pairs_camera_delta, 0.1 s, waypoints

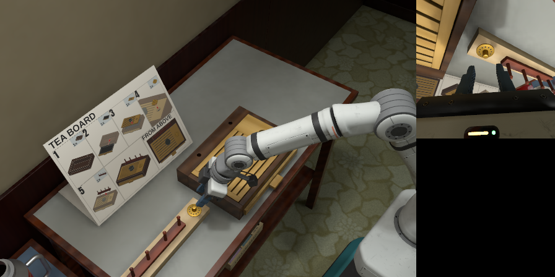R -20 164 1328, -43 57 70, -3 77 -64, 37. Base. Camera 1224, -1 -65 -76

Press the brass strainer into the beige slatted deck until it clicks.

position x=-13 y=+27 z=+32 | base forward=-1 left=+0 turn_left=+0.0
